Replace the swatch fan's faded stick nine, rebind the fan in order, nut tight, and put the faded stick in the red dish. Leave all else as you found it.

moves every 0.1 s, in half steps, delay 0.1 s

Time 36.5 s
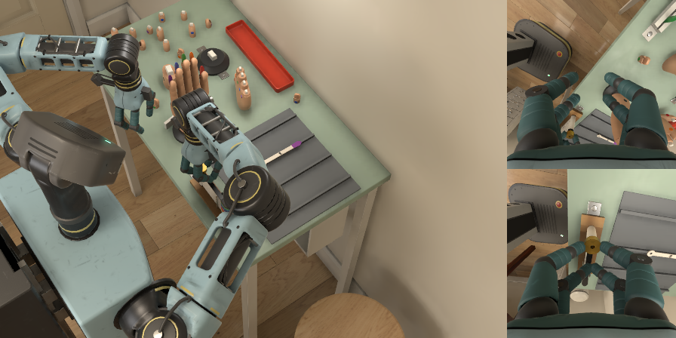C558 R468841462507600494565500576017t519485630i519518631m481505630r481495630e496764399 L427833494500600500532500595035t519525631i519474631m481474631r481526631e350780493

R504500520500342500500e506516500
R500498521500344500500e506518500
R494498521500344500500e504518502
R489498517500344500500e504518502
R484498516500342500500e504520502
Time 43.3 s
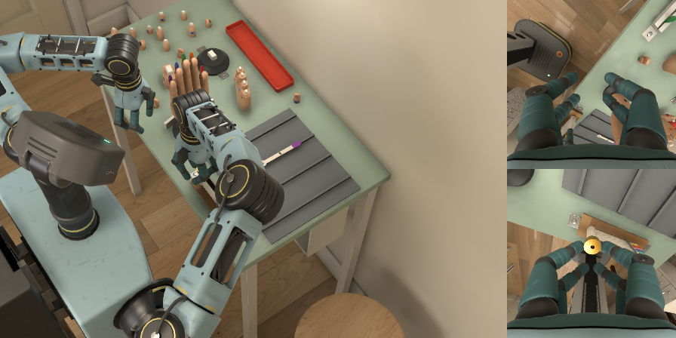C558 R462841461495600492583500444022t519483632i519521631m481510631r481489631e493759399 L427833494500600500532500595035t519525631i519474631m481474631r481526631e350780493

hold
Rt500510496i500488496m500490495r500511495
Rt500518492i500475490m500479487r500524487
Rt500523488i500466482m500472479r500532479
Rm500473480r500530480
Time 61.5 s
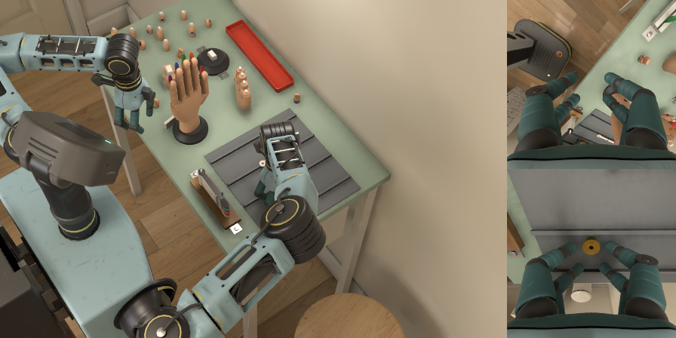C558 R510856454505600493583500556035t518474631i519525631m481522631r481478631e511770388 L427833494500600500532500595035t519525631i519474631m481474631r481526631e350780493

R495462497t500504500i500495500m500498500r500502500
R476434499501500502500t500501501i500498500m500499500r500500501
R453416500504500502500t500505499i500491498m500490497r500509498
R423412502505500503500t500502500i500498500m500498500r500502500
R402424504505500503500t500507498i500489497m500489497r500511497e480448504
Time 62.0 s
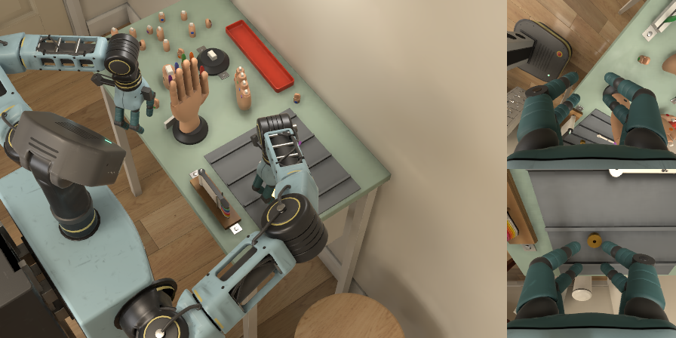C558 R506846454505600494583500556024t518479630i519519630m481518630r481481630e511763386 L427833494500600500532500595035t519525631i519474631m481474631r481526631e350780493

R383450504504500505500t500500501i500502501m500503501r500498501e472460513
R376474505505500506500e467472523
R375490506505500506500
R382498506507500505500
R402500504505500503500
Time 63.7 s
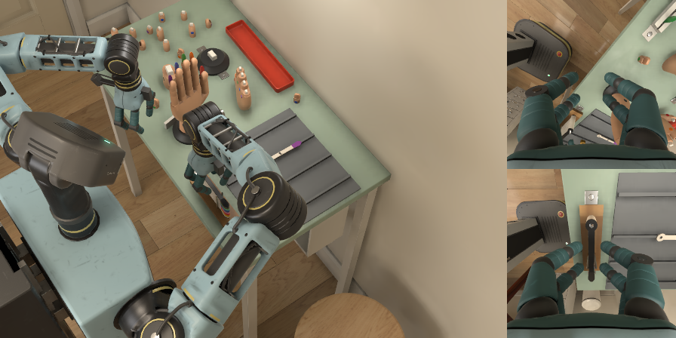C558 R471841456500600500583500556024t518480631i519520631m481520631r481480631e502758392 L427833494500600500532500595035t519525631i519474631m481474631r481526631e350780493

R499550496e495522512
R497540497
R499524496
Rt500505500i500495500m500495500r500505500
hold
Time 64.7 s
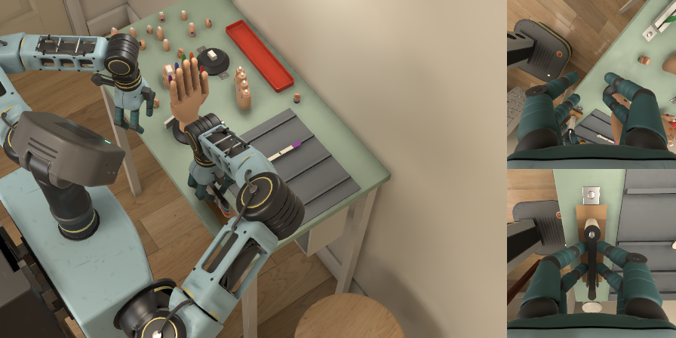C558 R471850456500600500583500555008t518489632i519513631m481513631r481488631e502762394 L427833494500600500532500595035t519525631i519474631m481474631r481526631e350780493

Rt500502499i500498499m500499499r500501499
Rt500505498i500494497m500495498r500505498
hold
hold
hold
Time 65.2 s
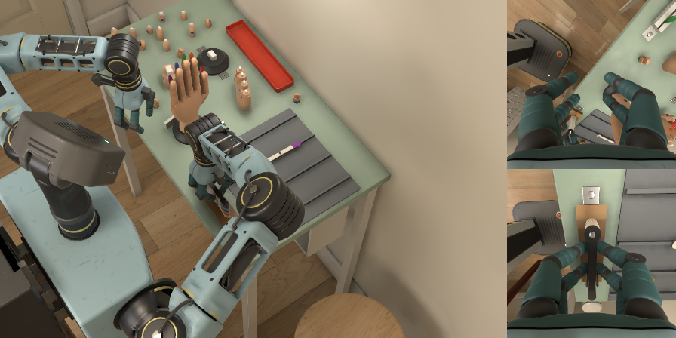C558 R471850456500600500583500555006t518490631i519512631m481512631r481489631e502762394 L427833494500600500532500595035t519525631i519474631m481474631r481526631e350780493

R500490497
R500478497
R500466497
R499458498
R499454498
R502454493500502500500
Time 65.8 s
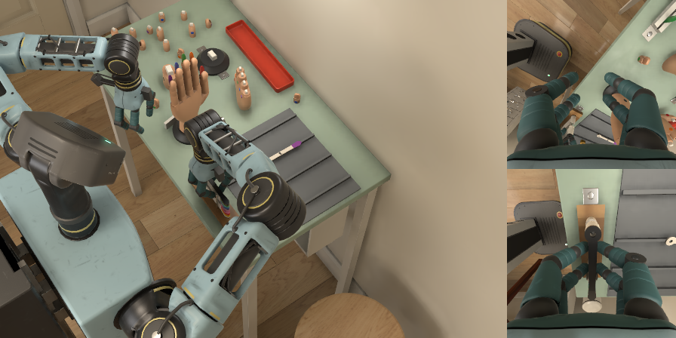C558 R471845456500600500583500555006t518490631i519513631m481512631r481489631e502759393 L427833494500600500532500595035t519525631i519474631m481474631r481526631e350780493

R510462481500510500500
R522474464500520500500e520472470
R531486450500530500500e526468460
R539492441500536500500e529470454
R541496437498538501500e531472450
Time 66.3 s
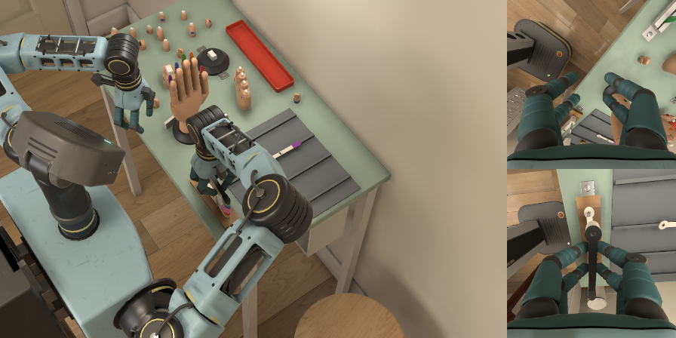C558 R473839452500600500588499548006t518490631i519513631m481512631r481489631e505755389 L427833495500600500532500595035t519525631i519474631m481474631r481526631e350780493

R541496437498538501500 L502498496t500495500i500505500m500505500r500495500
R541496437498536501500 L512498487501506502500t500496499i500506499m500506499r500494499
R540496435500536500500 L529498476501514502500t500496500i500505500m500505500r500495500
R541496434499538498500 L553498458500528500500t500497500i500505499m500505499r500495499
R541496434499538498500 L575496440500538500500t500501500i500501500m500501500r500499500
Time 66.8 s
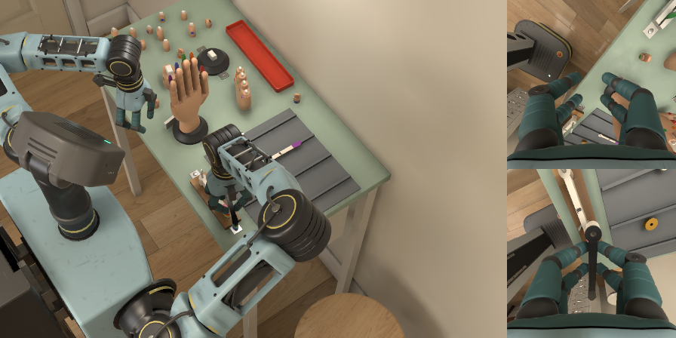C558 R482838439500600501598500521006t518490631i519513631m481512631r481489631e513748375 L429833493500600500536500593025t519521631i519479631m481479631r481521631e355779496

R542496435499538498500 L591496428500548500500t500499500
R541496437500538500500e518480443 L600496421500552500500e629464548
R541498437500538500500e515480443 L605496417500554497500t500499500e640462539
R541496437500538500500e512480440 L605498414499554498500
R541496437498536501500e512486440 L601500415499550498500
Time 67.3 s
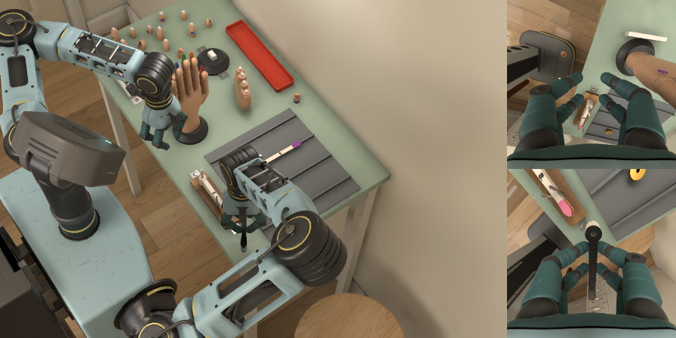C558 R491838426500600501600500494006t518490631i519513631m481512631r481489631e516744363 L448833478499600500565500576023t519520631i519480631m481480631r481520631e380772505

R541496437498536501500 L598506415499546498500
R538496439497534500500 L585516415500534497500
R533498446499532498500e515502443 L574526417500522497500
R526498457499526498500e516510450 L556530430500512497500
R517498467500520500500e515516459 L540526442
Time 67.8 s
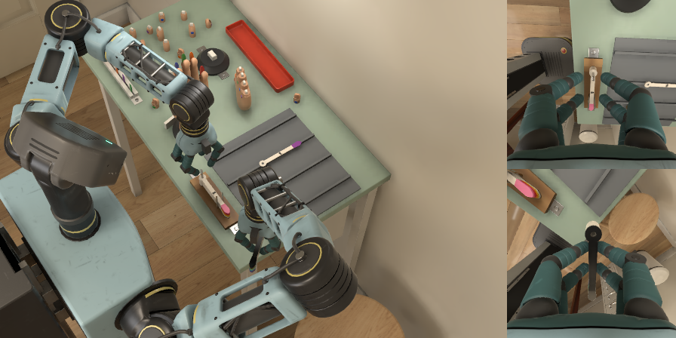C558 R499837414500600500596500470006t518490631i519513631m481512631r481489631e519743351 L466836462499600501582500557023t519520631i519480631m481480631r481520631e406770504

R512498480e511514475 L523518465
hold
hold
R497500500499500498500 L499500498
hold
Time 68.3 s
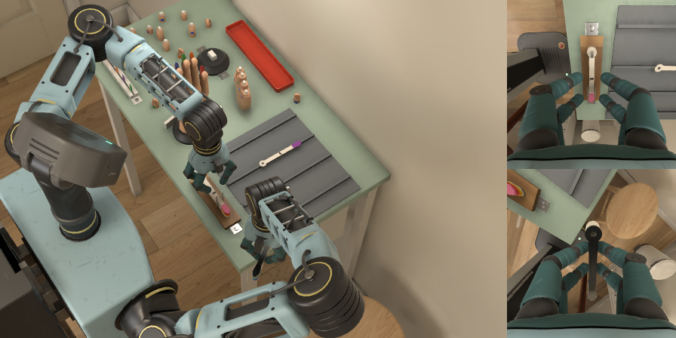C558 R501837411500600500593500464006t518490631i519513631m481512631r481489631e520745347 L471839456500600500583500556023t519520631i519480631m481480631r481520631e411771502

hold
R499498498
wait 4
L498500501
hold
hold
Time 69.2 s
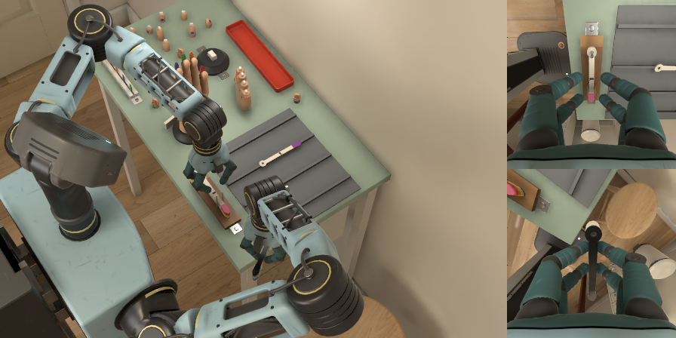C558 R501837411500600500593500464006t518490631i519513631m481512631r481489631e520744348 L471839456500600500583500556023t519520631i519480631m481480631r481520631e411771502

hold
R494500508500496500500 L491492511
R487500516500490500500 L479484525
R478500529500482500500 L459474548500494500500
R470498539500476500500 L440468566500488500500
R465498548500470500500 L421472577500476500500
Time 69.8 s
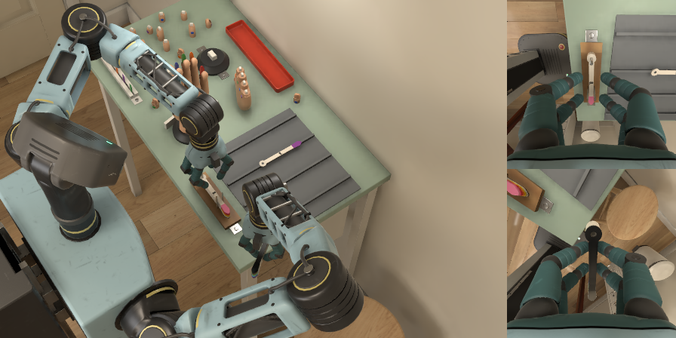C558 R499837414500600500595500470006t518490631i519513631m481512631r481489631e520745352 L467836461500600500582500557023t519520631i519480631m481480631r481520631e402770505

R460498555500466500500 L406480581500466500500
R458498559501462502500 L398490581501458502500
R455498559501462502500 L395492580501454502500
R457498557503462500500e482512562 L394494579500452503500
R457500557503462500500e479510562 L394494579500452503500
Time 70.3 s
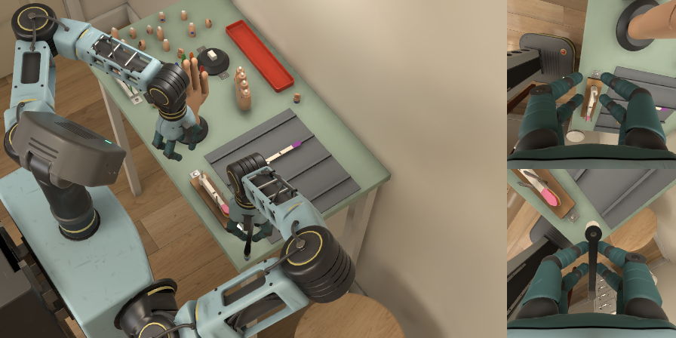C558 R492837424500600499600500491006t518490631i519513631m481512631r481489631e518747362 L451833476501600500568499573023t519520631i519480631m481480631r481520631e379773505

R458500559503462500500 L399496575500452503500
R458498559501462502500 L406496569501456502500
R460498558500462500500 L424496556501464502500
R458498556500462500500 L445496541501474502500
R458500556502462499500 L467498523
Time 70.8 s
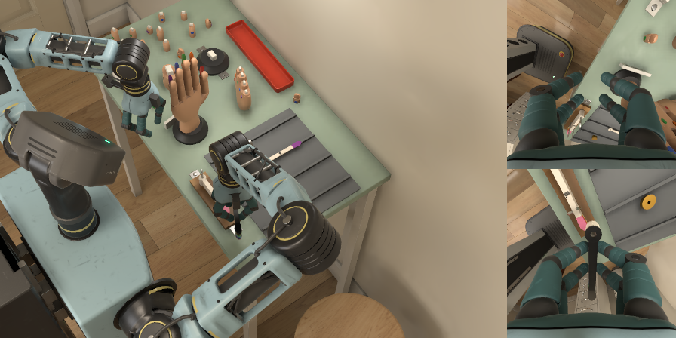C558 R483837437500600499598500518006t518490631i519513631m481512631r481489631e514750375 L431832491501600500542500591023t519520631i519480631m481480631r481520631e354779495

R460500558503462500500
R460500558503462500500
R460498558501462502500e464522551 L499498498
R460500552501464502500
R463502547501468502500
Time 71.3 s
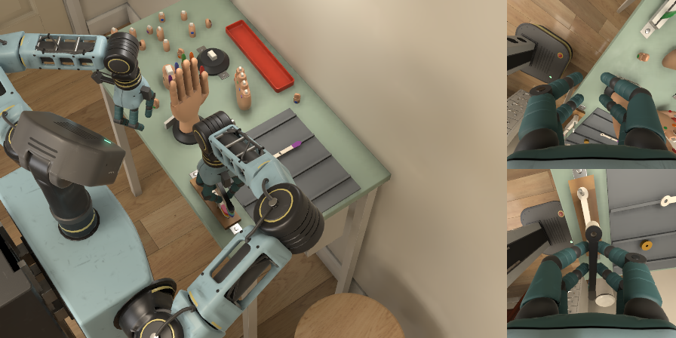C558 R475837449500600500590500543006t518490631i519513631m481512631r481489631e508755386 L427832494500600500536500593023t519520631i519480631m481480631r481520631e351780493

R475510532502478499500
R486514520502486499500
R494512508
R497508503
hold
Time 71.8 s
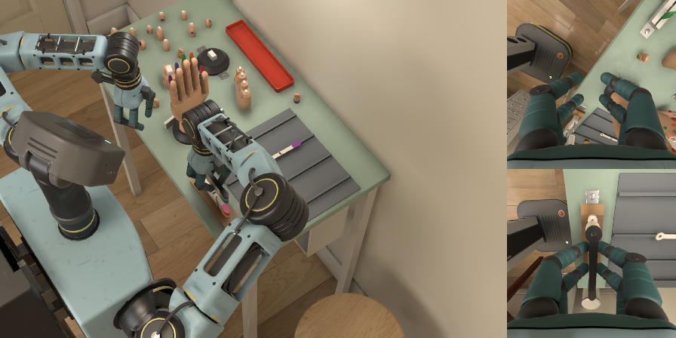C558 R470839456500600500582500557006t518490631i519513631m481512631r481489631e503758392 L427832494500600500536500593023t519520631i519480631m481480631r481520631e351780493

hold
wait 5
R500498494 L500498497
hold
L502498496
hold
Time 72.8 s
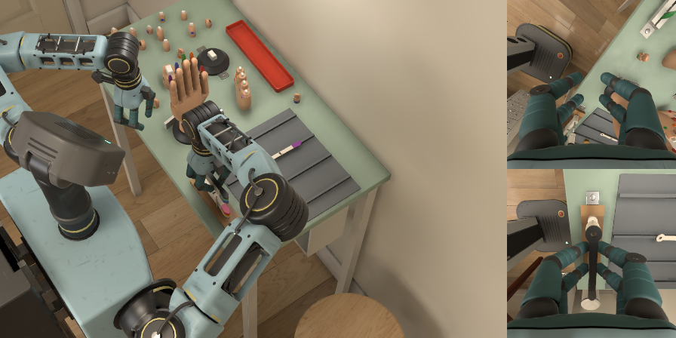C558 R470840456500600500582500557006t518490631i519513631m481512631r481489631e503759392 L427832494500600500536500593023t519520631i519480631m481480631r481520631e351780493

hold
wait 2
R500500500
R500502500
R502506499
R500508497
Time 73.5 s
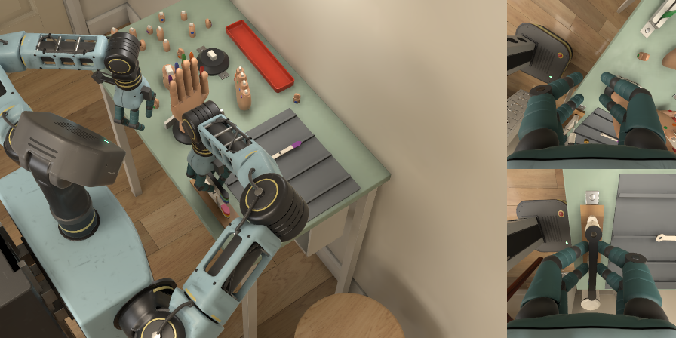C558 R470840456500600500582500557006t518490631i519513631m481512631r481489631e503759392 L427832494500600500536500593023t519520631i519480631m481480631r481520631e351780493

R500510497
R499510496
R500510497
R500512497
R500512497
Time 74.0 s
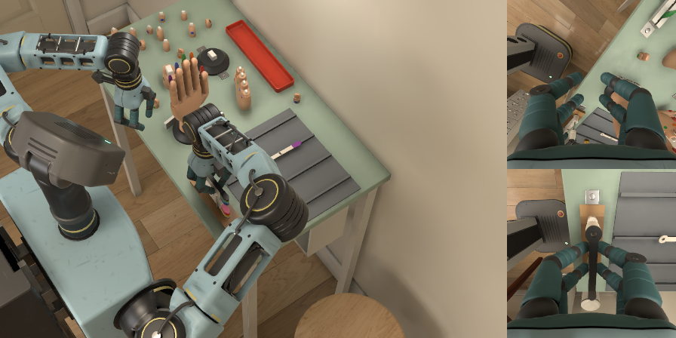C558 R470842456500600500582500557006t518490631i519513631m481512631r481489631e503760393 L427832494500600500536500593023t519520631i519480631m481480631r481520631e351780493

R499516498
R499518498
R499520498
R499520496
R499520496
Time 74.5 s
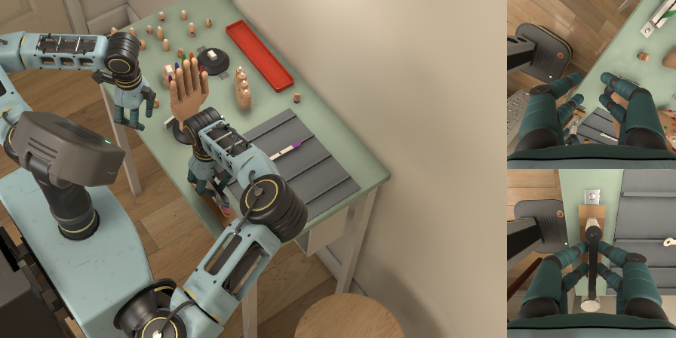C558 R470846456500600500582500557006t518490631i519513631m481512631r481489631e503762393 L427832494500600500536500593023t519520631i519480631m481480631r481520631e351780493

R499520496
R500518497
R500514497
hold
hold
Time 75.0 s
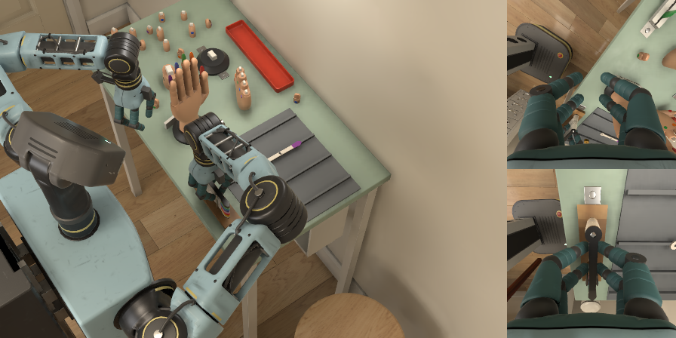C558 R470850456500600500582500557006t518490631i519513631m481512631r481489631e503764394 L427832494500600500536500593023t519520631i519480631m481480631r481520631e351780493

R499500498
hold
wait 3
Rt500502499i500497499m500497499r500502499
Rt500499500i500499500m500501500r500500501
Rt500498500i500502500m500502500r500498500
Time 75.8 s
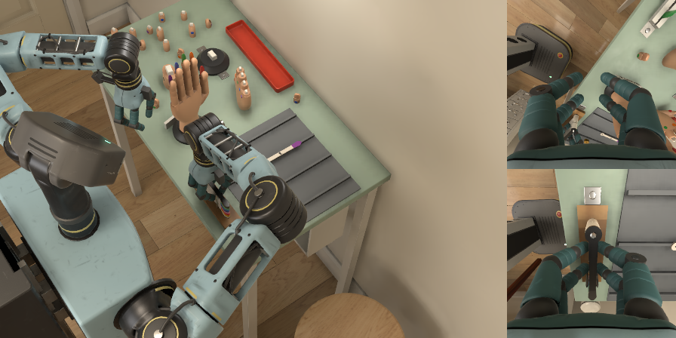C558 R470850456500600500582500557007t518490631i519513631m481512631r481489631e503764394 L427832494500600500536500593023t519520631i519480631m481480631r481520631e351780493

Rt500496500i500504500m500504500r500496500
Rt500491500i500508500m500508500r500492500
Rt500493500i500506500m500505500r500494500
Ri500502500m500502500
hold
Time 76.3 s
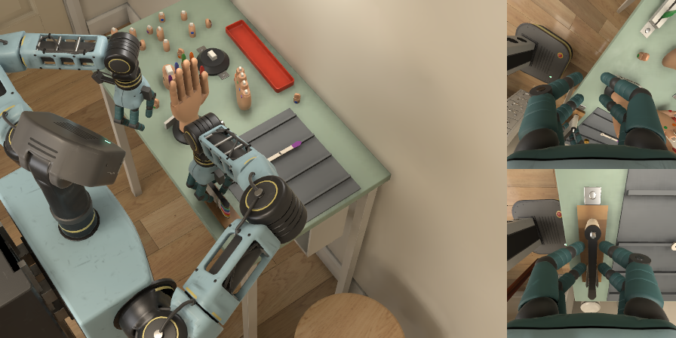C558 R470850456500600500582500557022t518482632i519520632m481519631r481482632e503764394 L427832494500600500536500593023t519520631i519480631m481480631r481520631e351780493

hold
R500498497
R500496497
hold
Rt500506500i500494500m500495500r500506500
hold
Rt500506500i500494500m500495500r500506500
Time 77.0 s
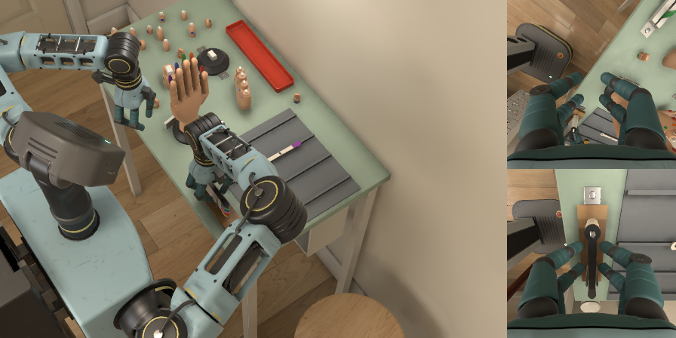C558 R470850456500600500582500557019t518482632i519518631m481518631r481482631e503764394 L427832494500600500536500593023t519520631i519480631m481480631r481520631e351780493

Rt500506500i500494500m500495500r500506500
Rt500506500i500494500m500495500r500506500
Ri500499500m500495500r500504500
Rt500504498i500494497m500496498r500505497
Ri500492496m500494497r500506497
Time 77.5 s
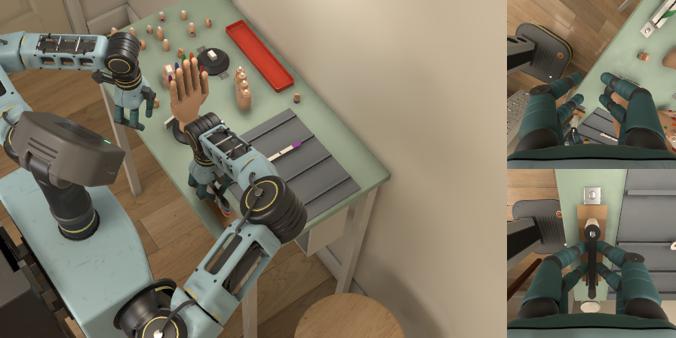C558 R470849456500600500582500557007t518490632i519512632m481512632r481489632e503764394 L427832494500600500536500593023t519520631i519480631m481480631r481520631e351780493

R500496497e496492501
R500490497i500493497
R500484497i500494498m500495498
R500482497
R499484496
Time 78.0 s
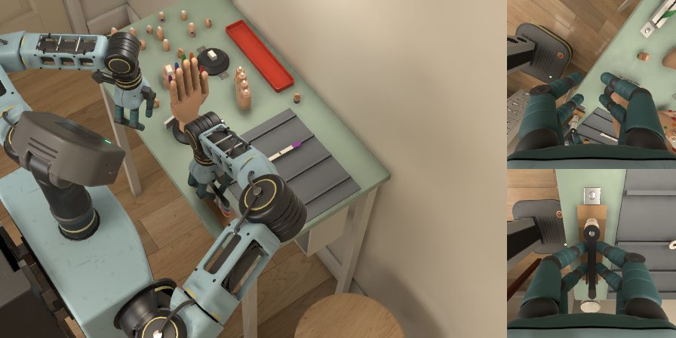C558 R471848456500600500582500557006t518489631i519512631m481512631r481489631e503762394 L427832494500600500537500593023t519520631i519480631m481480631r481520631e351780493

hold
hold
R499498498
hold
hold
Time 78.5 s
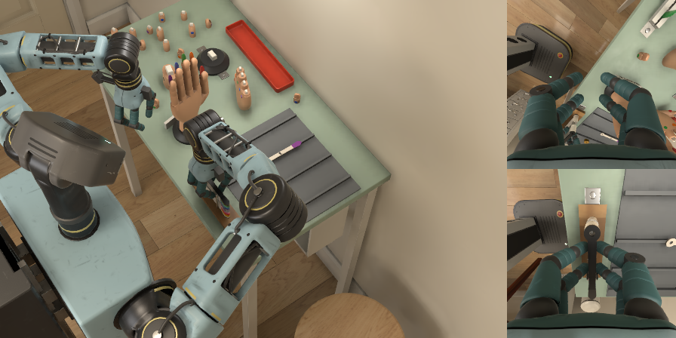C558 R470847456500600500582500557006t518490631i519512631m481512631r481489631e503762394 L427832494500600500536500593023t519520631i519480631m481480631r481520631e351780493

hold
R500498497
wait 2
R500488497
R500476497
R500464497
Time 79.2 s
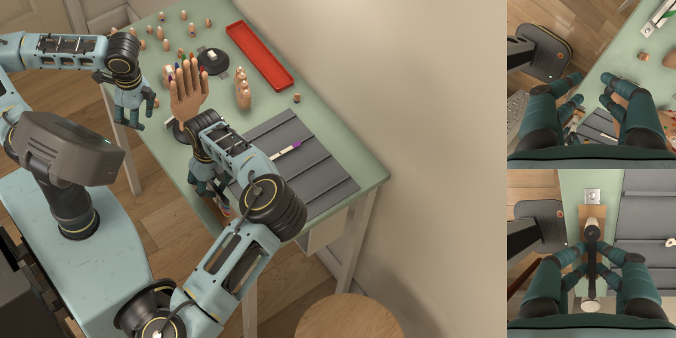C558 R470845456500600500582500557006t518490631i519512631m481512631r481489631e503761393 L427832494500600500536500593023t519520631i519480631m481480631r481520631e351780493

R500458494
R507460486500508500500
R516468473500516500500
R528480456500526500500
R536488443500532500500e531472456
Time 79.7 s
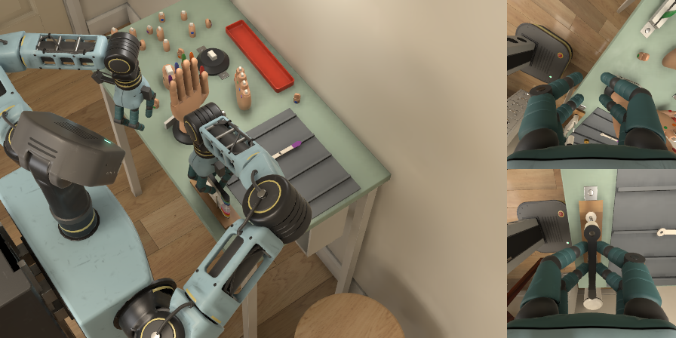C558 R472839454500600500585500553006t518490631i519512631m481512631r481489631e504758391 L427832494500600500536500593023t519520631i519480631m481480631r481520631e351780493

R541494437500536500500e533470449
R542496435500540500500e531472447 L502498496
R541498434498540501500e530476446 L511498488500506500500
R541498434498540501500 L528500477500514500500
R541498434498540501500 L553500458500526500500
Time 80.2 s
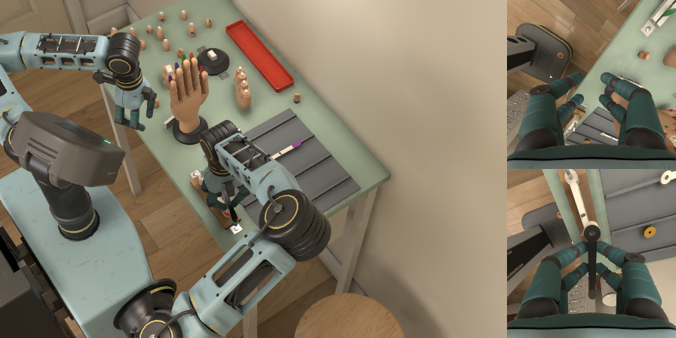C558 R481838441500600500596500527006t518490631i519512631m481512631r481489631e512751378 L429832493500600500539500592023t519520631i519480631m481480631r481520631e352779494

R542498435500540500500 L576500441500536500500
R542498435499540498500 L593500427500544500500e613464551
R544498434499538498500 L600500421502548499500
R542498435499538498500 L603500418502550499500
R542498435500540500500 L604500415502550499500
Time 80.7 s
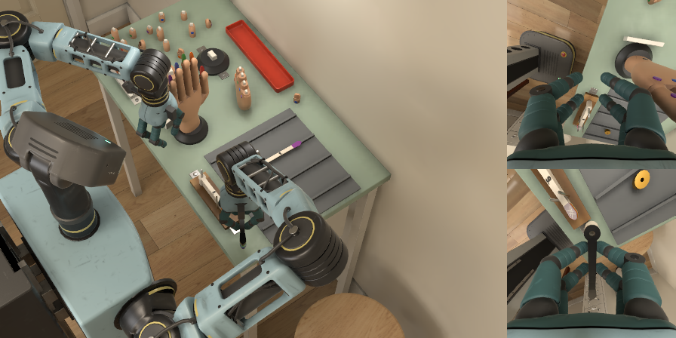C558 R489838429500600500600500502006t518490631i519512631m481512631r481489631e517748368 L444832482499600500561500579023t519520631i519480631m481480631r481520631e369775502

R541498434500540500500e514486436 L601504415499548498500
R541498434498540501500e511486436 L597510413499542498500
R539498438498536501500 L585520415499532498500
R535498445500534500500 L574526417499520498500
R527498454499526498500 L556530430e591500484
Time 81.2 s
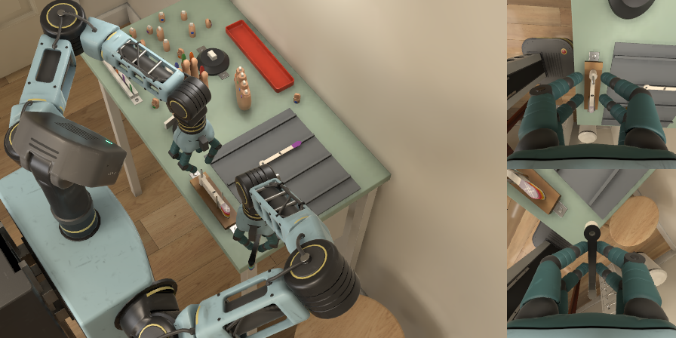C558 R498837415499600501596501473006t518490631i519512631m481512631r481489631e520745352 L465835463499600501582501557023t519520631i519480631m481480631r481520631e402770504

R520498465499520498500 L539526444
L521518466
hold
R500498497
L499500498
